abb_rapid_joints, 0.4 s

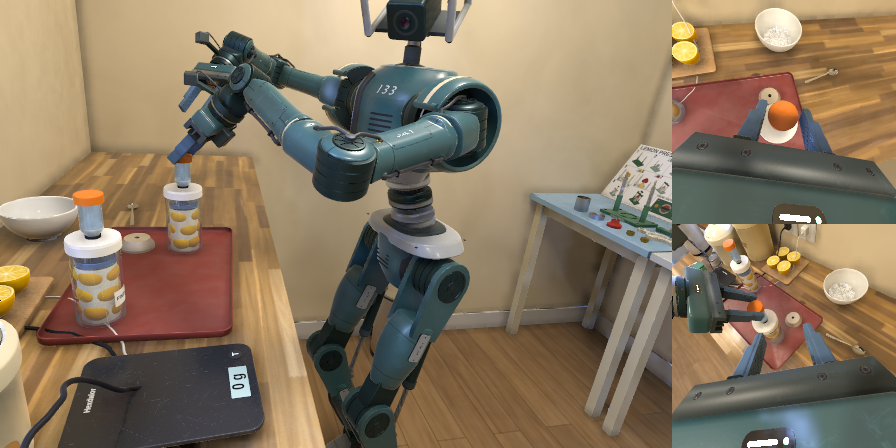R joints 104 66 -85 123 -92 55 22, 479 -164 290, 58 50 -64, 65 -76 0, 52. L joints 80 22 -70 105 -126 75 43, 527 -35 212, 56 -40 -72, -58 -81 -1, 47. Torso joints 454. Base. Camera 640 919 432, -42 -84 -35, -91 42 8
T_ROB_R: MoveAbsJ [104.3,66.4,-84.9,122.8,-91.9,54.6,21.5], vmax, fine, tool0;
T_ROB_R: g_MoveTo 52.5;
T_ROB_L: MoveAbsJ [79.9,22.0,-70.3,104.7,-125.7,75.5,43.4], vmax, fine, tool0;
T_ROB_L: g_MoveTo 46.6;
Set_torso [454.1];
Set_base [0.0,0.0,0.0];

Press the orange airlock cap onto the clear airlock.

T_ROB_R: MoveAbsJ [104.2,66.4,-84.9,122.8,-91.9,54.6,21.6], vmax, fine, tool0;
T_ROB_L: MoveAbsJ [80.2,22.2,-70.0,105.2,-125.3,76.0,43.5], vmax, fine, tool0;
T_ROB_L: g_MoveTo 57.8;
Set_base [-0.2,0.0,0.0];
